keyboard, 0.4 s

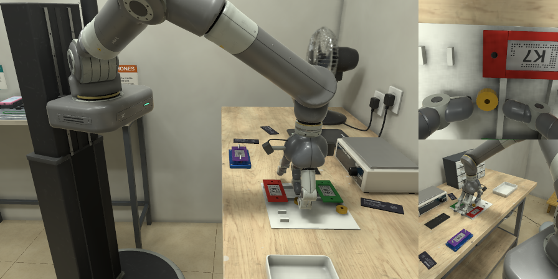R 226 438 688, 0 100 0, 5 0 100, 30, tips 0 -28 158, 30 122 160, 0 26 160, -30 122 159. Camera 459, 0 38 93, 100 1 0

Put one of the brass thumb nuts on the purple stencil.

> f4 x11 thumb 0 6 0 index 0 -1 1 middle 0 -6 0 ring 0 -1 1
